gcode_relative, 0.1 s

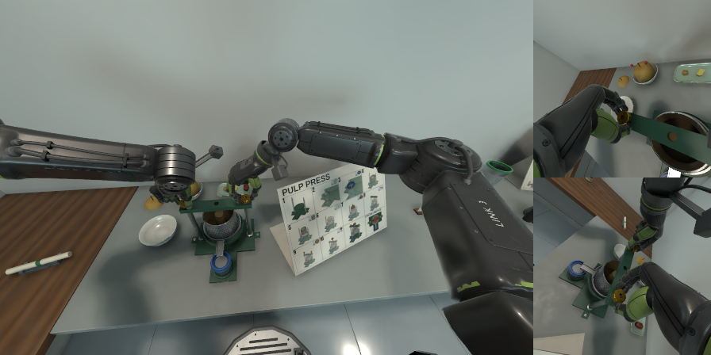R 453 27 224, 0 0 -100, 5 100 0, 21, tips 13 28 124, 24 64 125, 6 65 125, -10 40 59, -22 40 53. L 452 202 220, 0 0 -100, -70 -71 0, 21, tips 15 -29 124, 23 -66 125, 5 -65 125, -10 -40 59, -21 -40 53. Base. Camera 106 -6 623, 73 -6 -68, -8 -100 0

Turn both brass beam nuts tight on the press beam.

T1 G91 G1 X0.8 Y0.1 Z0.1 A-0.3 B-0.1 C-8.0 S6.5
T2 G91 G1 X0.0 Y0.0 Z0.0 A0.0 B-0.1 C-8.4 S6.3
